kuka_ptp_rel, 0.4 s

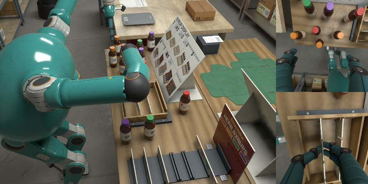R joints 127 52 -88 118 94 -78 93, 433 -41 61, 10 1 -99, 99 -1 10, 0, tips 0 -6 144, 12 8 146, -12 8 146. L joints 151 97 -90 127 -55 99 -27, 352 261 236, 0 0 -100, 0 -100 0, 126, tips 0 75 145, 12 -74 147, -12 -74 147. Torso joints 367. Base. Camera 291 -908 856, 13 73 -67, 99 -17 1

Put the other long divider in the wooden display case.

R: PTP_REL {A1 0.25, A2 0.08, A3 0.27, A4 0.18, A5 0.26, A6 -0.19, A7 0.37}
R: GRIP(0.5)
L: PTP_REL {A1 0.08, A2 0.03, A3 0.06, A4 0.04, A5 0.07, A6 0.06, A7 0.06}
